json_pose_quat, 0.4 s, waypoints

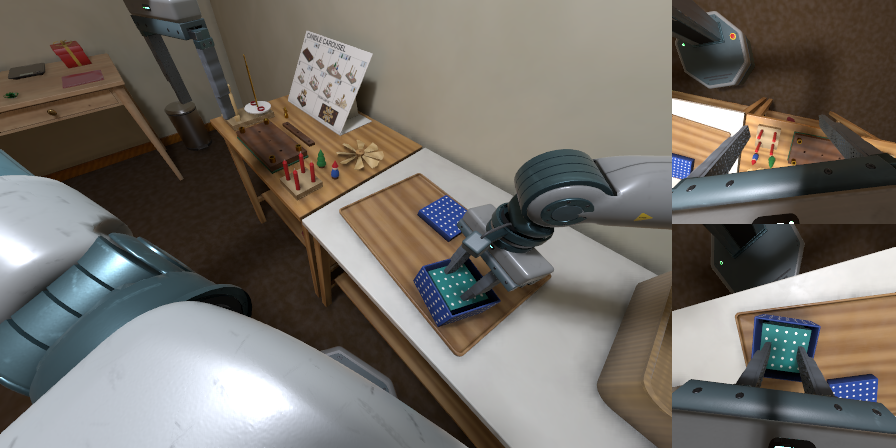R 413 -83 86, 0 0 -100, 69 73 0, 48. L 401 533 305, 0 0 -100, 0 100 0, 128. Base. Camera 118 40 525, 53 31 -79, 51 -86 0
{"right": {"position": [0.413, -0.083, 0.086], "rotation": [0.001, -0.370, -0.929, 0.001], "gripper": 0.048}, "left": {"position": [0.401, 0.533, 0.305], "rotation": [0.001, 0.000, -1.000, 0.001], "gripper": 0.128}, "base": [0.000, 0.000, 0.000]}

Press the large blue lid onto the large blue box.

{"right": {"position": [0.480, -0.067, 0.117], "rotation": [0.001, -0.330, -0.944, 0.002], "gripper": 0.068}, "left": {"position": [0.401, 0.533, 0.306], "rotation": [0.001, 0.000, -1.000, 0.000]}}
